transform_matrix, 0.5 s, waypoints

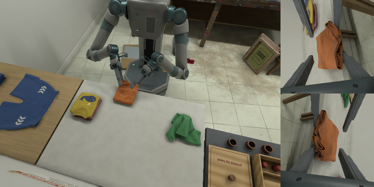R 616 -47 39, 76 47 -44, 50 0 87, 66. L 619 37 38, 76 -47 -44, -50 0 -86, 80. Base. Camera 1147 246 875, -50 -15 -85, -26 97 -2
right matrix: -0.409 0.499 0.764 0.616 0.882 0.004 0.470 -0.047 0.232 0.867 -0.441 0.039; gripper: 0.066
left matrix: -0.402 -0.504 0.765 0.619 -0.884 -0.003 -0.467 0.037 0.237 -0.864 -0.445 0.038; gripper: 0.080
base: 0.000 0.000 0.000

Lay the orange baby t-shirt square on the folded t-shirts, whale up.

right matrix: -0.409 0.500 0.763 0.607 0.882 0.003 0.471 -0.047 0.233 0.866 -0.443 0.032; gripper: 0.050
left matrix: -0.403 -0.501 0.766 0.614 -0.884 -0.005 -0.468 0.037 0.238 -0.866 -0.441 0.029; gripper: 0.050
